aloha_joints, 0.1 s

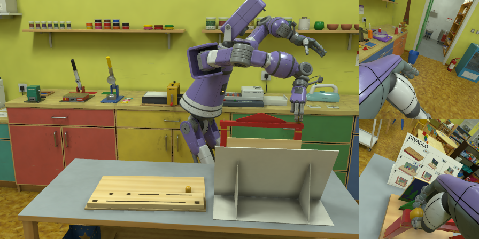R joints 125 32 -116 80 -106 95 -54, 584 -264 271, 2 0 -100, 18 -98 0, 16, tips 13 31 124, 24 62 125, 6 63 125, -10 43 56. L joints 15 121 28 135 68 -64 146, 477 245 513, 64 -40 -65, -53 -85 0, 96, tips 15 12 123, 21 -106 124, 4 -106 125, -13 -107 122. Torso joints 473. Base. Camera 1101 -1859 704, -57 78 -27, 80 59 0
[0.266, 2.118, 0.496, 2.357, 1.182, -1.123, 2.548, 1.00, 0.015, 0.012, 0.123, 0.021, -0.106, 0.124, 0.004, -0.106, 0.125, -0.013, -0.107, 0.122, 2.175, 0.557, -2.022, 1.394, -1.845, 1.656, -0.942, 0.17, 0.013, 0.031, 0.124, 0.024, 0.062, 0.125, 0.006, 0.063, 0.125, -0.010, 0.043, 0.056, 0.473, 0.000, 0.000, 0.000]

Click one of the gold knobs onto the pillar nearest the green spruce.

[0.266, 2.119, 0.496, 2.357, 1.182, -1.123, 2.548, 1.00, 0.015, 0.012, 0.123, 0.021, -0.106, 0.124, 0.004, -0.106, 0.125, -0.013, -0.107, 0.122, 2.173, 0.557, -2.023, 1.394, -1.845, 1.655, -0.941, 0.02, 0.016, 0.049, 0.119, 0.023, 0.054, 0.122, 0.006, 0.053, 0.121, -0.010, 0.042, 0.057, 0.473, 0.000, 0.000, 0.000]
